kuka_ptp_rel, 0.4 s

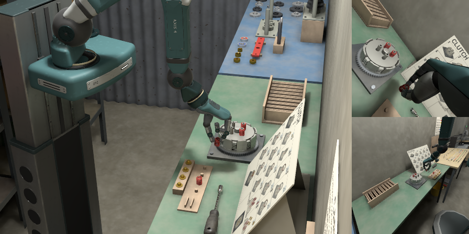R joints -24 45 134 -36 -9, 446 179 109, 4 -8 -100, 86 51 0, 5, tips 15 32 124, 16 60 126, 6 44 67. Torso joints 823. Base. Camera 1182 -1097 1041, -50 71 -50, 83 56 -2

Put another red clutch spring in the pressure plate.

PTP_REL {A1 -9.57, A2 -2.43, A3 -5.22, A4 7.72, A5 -0.15}
GRIP(0.0)
SET_thumb({thumb_x -0.6, thumb_y 2.3, thumb_z -0.8})
SET_index({index_x 0.1, index_y -2.1, index_z -1.6})
SET_middle({middle_x 0.1, middle_y 0.1, middle_z -2.9})
